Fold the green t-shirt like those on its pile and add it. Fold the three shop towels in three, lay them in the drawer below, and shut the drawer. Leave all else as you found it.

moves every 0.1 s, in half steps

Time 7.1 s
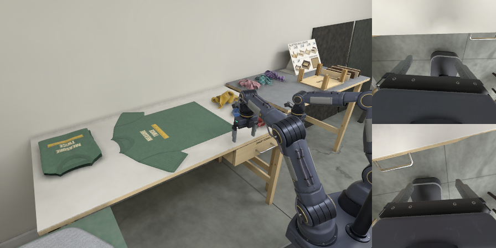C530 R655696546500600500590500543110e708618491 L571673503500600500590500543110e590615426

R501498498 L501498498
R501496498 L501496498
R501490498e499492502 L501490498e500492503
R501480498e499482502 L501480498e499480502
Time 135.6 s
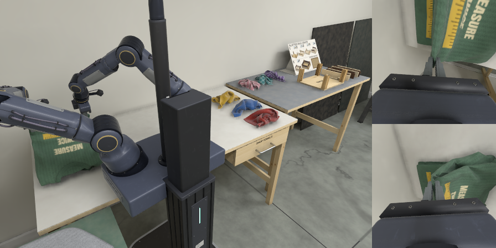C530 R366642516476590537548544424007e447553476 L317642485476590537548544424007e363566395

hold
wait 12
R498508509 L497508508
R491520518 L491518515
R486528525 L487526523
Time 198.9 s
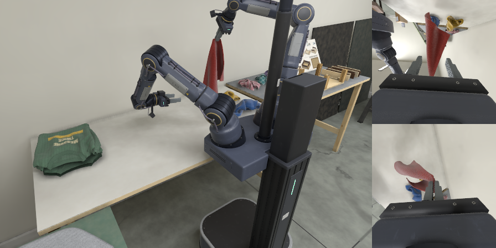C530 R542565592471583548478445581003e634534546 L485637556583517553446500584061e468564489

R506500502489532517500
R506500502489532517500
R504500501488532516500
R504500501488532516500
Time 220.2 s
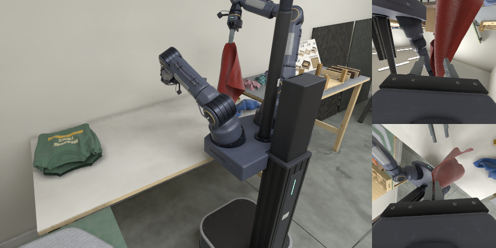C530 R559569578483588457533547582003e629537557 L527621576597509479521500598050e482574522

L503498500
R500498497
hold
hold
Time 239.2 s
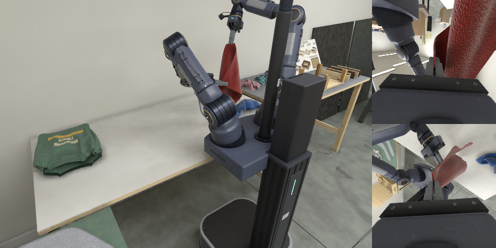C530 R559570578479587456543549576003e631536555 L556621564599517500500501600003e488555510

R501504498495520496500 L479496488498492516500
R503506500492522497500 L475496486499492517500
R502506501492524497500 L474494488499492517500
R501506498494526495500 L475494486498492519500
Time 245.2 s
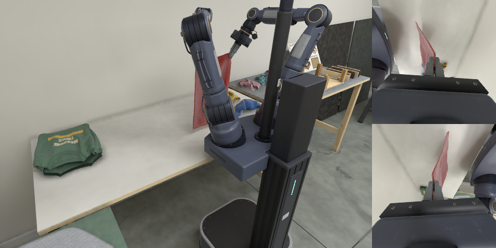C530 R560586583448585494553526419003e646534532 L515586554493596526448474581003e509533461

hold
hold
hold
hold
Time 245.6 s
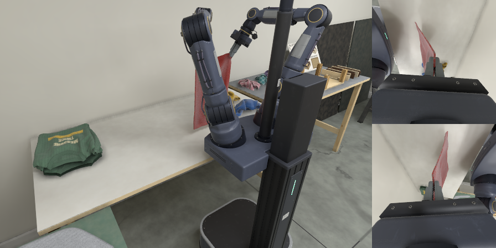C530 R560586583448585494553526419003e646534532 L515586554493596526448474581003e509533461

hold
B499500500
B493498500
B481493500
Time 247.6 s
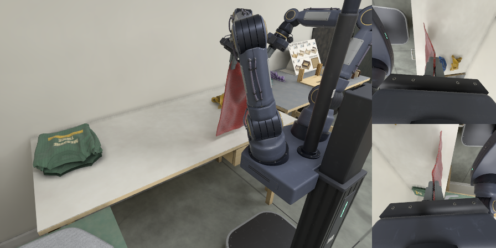C530 R598587553448586494552526419003e684534501 L553586524493596527448474581003e547533431

hold
hold
hold
hold
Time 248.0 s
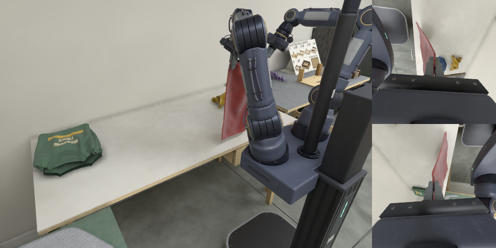C530 R598587553449586494552526419003e684534501 L553586524493596526448474581003e547533431

hold
hold
hold
hold
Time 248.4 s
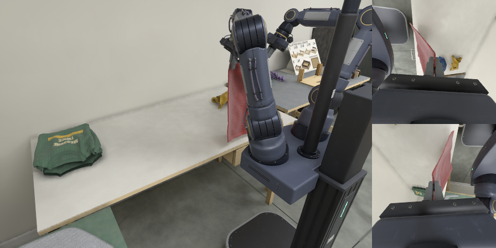C530 R598587553449586494552526419003e684534501 L553586524493596526448474581003e547533431

hold
hold
hold
hold
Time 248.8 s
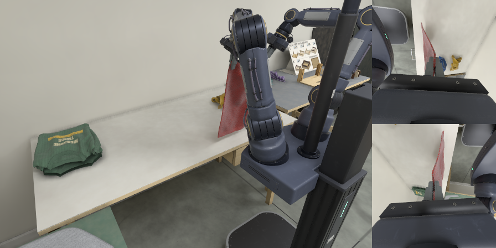C530 R598587553449586494552526419003e684534501 L553586524493596526448474581003e547533431

hold
hold
hold
hold
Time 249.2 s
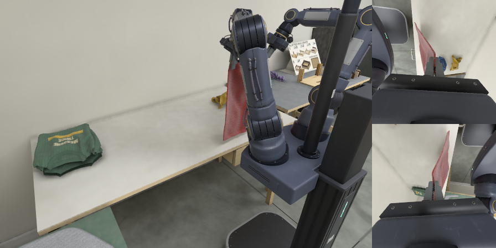C530 R598587553449586494552526419003e684534501 L553586524493596526448474581003e547533431

hold
hold
hold
hold
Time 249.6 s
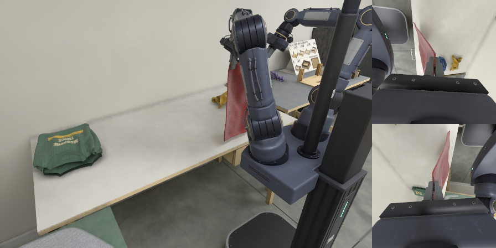C530 R598587553449586494552526419003e684534501 L553586524493596526448474581003e547533431

hold
hold
hold
hold
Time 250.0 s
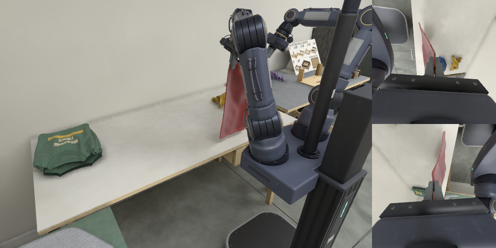C530 R598587553449586494552526419003e684534501 L553586524493596526448474581003e547533431

hold
hold
hold
hold
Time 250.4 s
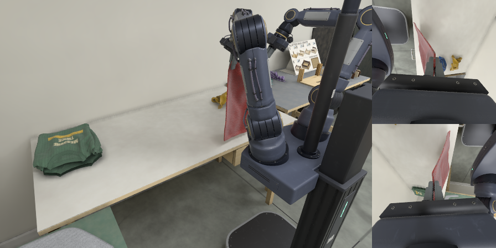C530 R598587553449586494552526419003e684534501 L553586524493596526448474581003e547533431

hold
hold
hold
hold
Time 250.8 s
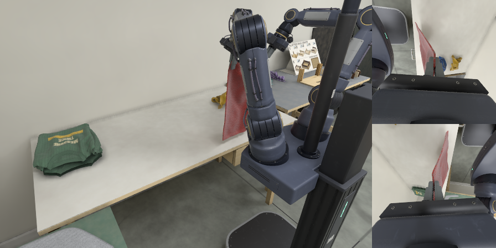C530 R598587553449586494552526419003e684534501 L553586524493596526448474581003e547533431

hold
hold
hold
hold
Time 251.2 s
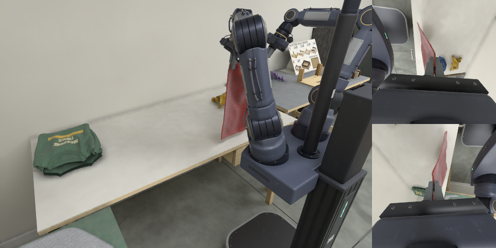C530 R598587553449586494552526419003e684534501 L553586524493596527448474581003e547533431

hold
hold
hold
hold
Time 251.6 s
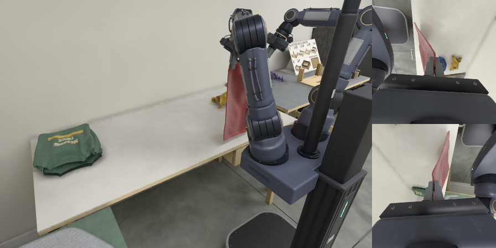C530 R598587553449586494552526419003e684534501 L553586524493596526448474581003e547533431

hold
hold
hold
hold
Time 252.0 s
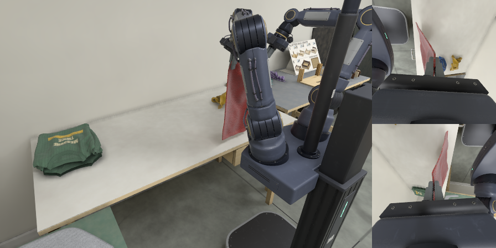C530 R598587553449586494552526419003e684534501 L553586524493596526448474581003e547533431

hold
hold
R495502494 L493506492
R490506490498500499500 L485514486498500499500
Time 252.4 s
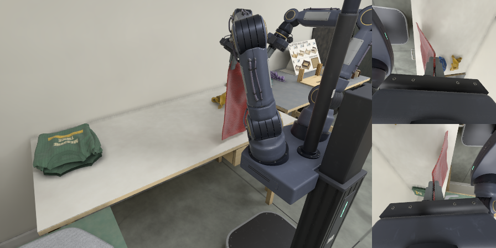C530 R598587553448585494552526419003e684534501 L553587524493596526448474581003e547533431

R486508489 L481518485
R485508491497502500500 L480520487498500499500
R487510490496502499500 L480522487498500499500
R487512490 L483522486497498498500
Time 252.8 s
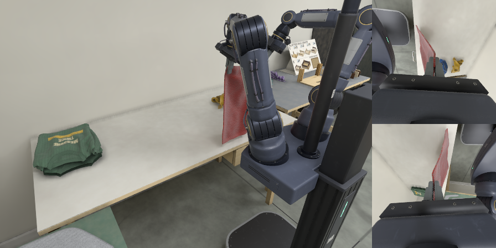C530 R595589551449586492552524418003e683534503 L548592521495597525448476582003e546533428

R489514491497500498500 L486522489
R491516495 L486524492498500499500
R493518499496500499500 L490526497497500498500
R495520503494500498500 L493526502495500496500
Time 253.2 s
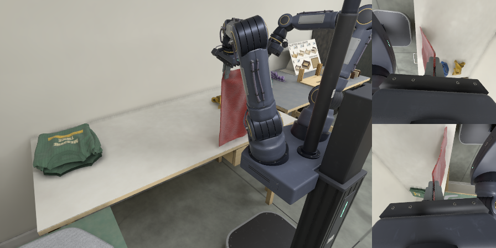C530 R592593550450586490553521418003e681534506 L545597520496597523447479582003e546533429

R492524514494500495500 L491526511494500498500
R486526522494500495500 L486528522492500497500
R482530529494502498500 L481530531494498495500
R479534534494502498500 L479532534495498496500
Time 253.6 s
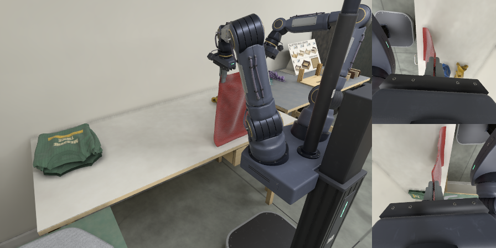C530 R589599555453587486553516417003e677534514 L542604524499598518446485583003e545533437

R477538536497500498500 L477536536
R476540540 L476540537
R474546543 L475546539
R473550545 L474548543
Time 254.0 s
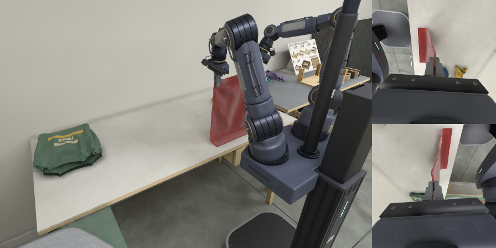C530 R583608564454587485554514417003e670537525 L536613533500599516446486583003e543534448

R470554548 L472552546
R468554551 L470554548
R468556551 L469556549
R468558551 L469556549
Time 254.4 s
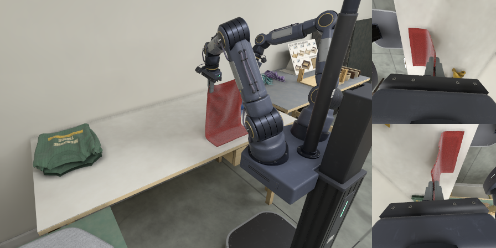C530 R576621575454587485554514417003e661542538 L530625544500599516446486583003e540538462

R469556549 L470556548
R470554548 L470554548
R470552548502500501500 L470552545502500501500
R470554548505502504500 L470552545506500502500
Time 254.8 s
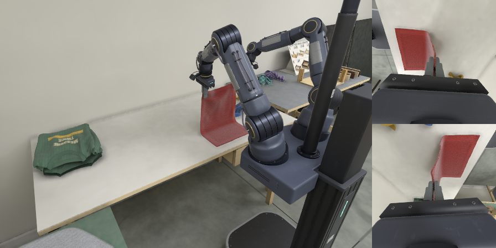C530 R569633586454587485554514417003e652551549 L523637555499599517446486583003e537546475

R472552546508502503500 L472550546508500503500
R472548546509500505500 L473548545509500505500
R470546545508500506500 L472548542508500506500
R474546540506502505500 L474546540508498506500
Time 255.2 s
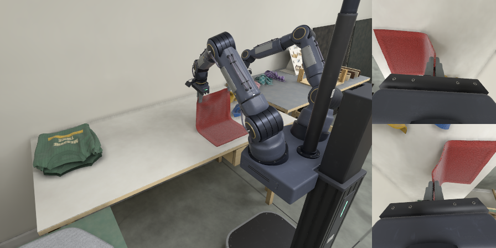C530 R562645597451586489553520418003e645560557 L516649565496598522447480582003e534553485

R475544539508502503500 L474542540509498505500
R475542539509500505500e480548532 L475542539509500505500
R476538537508500506500 L477540536508500503500
R480538535506502505500 L479536534508500503500
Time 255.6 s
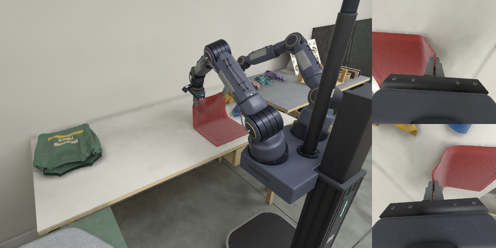C530 R556654605448585494552526419003e641569563 L510658574493596527448474581003e531562492

R480534532506500505500 L480534532506500505500
R481532528508500503500 L479532530506498505500
R481532528 L483532528506498505500
R483528525505500504500 L485528526506500502500
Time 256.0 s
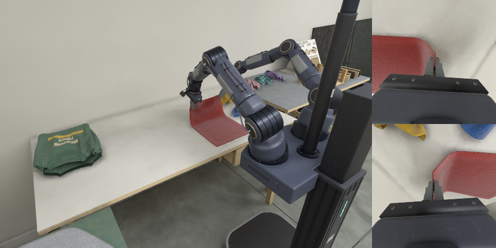C530 R552662612446584497552530420003e636578567 L506666581490595531448469580003e530569498

R484526523505500504500 L484526523506500502500
R487522520505502504500 L487522520
R494510511 L493512509503500502500
R500502503
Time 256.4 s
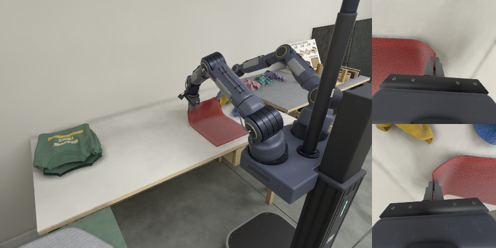C530 R549667617444583499551533421003e634584569 L503671585489594533449466579003e529575501

R501496498502500501500
L501496498
hold
hold
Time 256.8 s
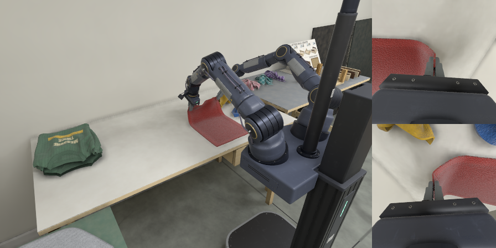C530 R549667617444583500551534421003e634584569 L503671585489594533449466579003e529575501

hold
hold
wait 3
R501498496504500501500 L501498496503500502500
R503498492506500502500 L501498493505500504500
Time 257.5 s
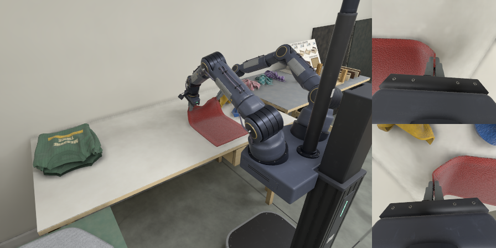C530 R549667617444583500551535421003e634583569 L503671585488593534449465579003e529574501

R506498489506500505500 L502498491508500503500
R507496488506500505500 L503498487508500503500
R509498485508500503500 L502498484506500505500
R511496483509500505500 L502498484506500505500
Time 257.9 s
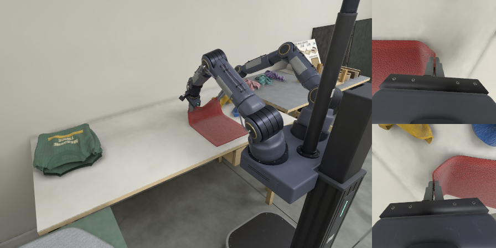C530 R550667614442581504550540423003e637580568 L503671583486591538450460577003e530571499

R510498480508500506500 L505500484509500505500
R513498477508500506500 L506500479511500506500
R517498472511500506500 L508502473511500506500
R519498469512500507500 L508502471511500506500
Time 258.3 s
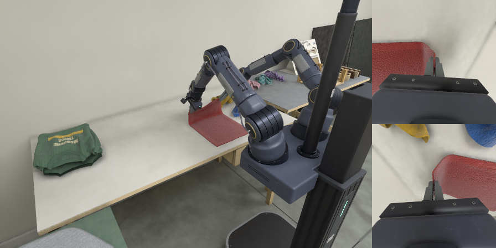C530 R553667610438578509548547426003e643576567 L505671579482588544452453574003e532567497

R521506463512500507500 L510506465511500509500
R523510457511500509500 L512508461511500509500
R526514457511500509500 L515512461512500507500
R525516458512500507500 L515516464512500507500
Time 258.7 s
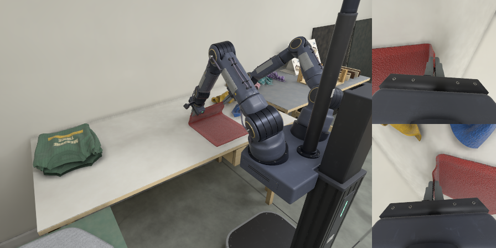C530 R558669602434573516545556430003e651574568 L507673571478583551455445570003e538562497

R521520463512500507500 L515518468511498509500
R519520469511500506500 L514520473509498507500
R517524472508498506500 L513522477509500507500e536516525
R515528474508498506500 L510522480509500505500e535520527
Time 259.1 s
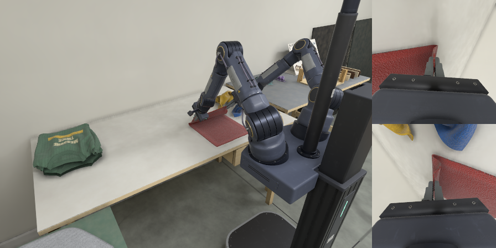C530 R563674595430569521542563435003e658578569 L510678565473577557458437565003e546563502

R513526477508500506500 L511522483509500505500e530522526
R512526479509500505500 L509522485508500506500e524524524
R509526485508500503500 L504520488506500505500e518524522
R508526486505500504500 L503518490505500504500e514522518
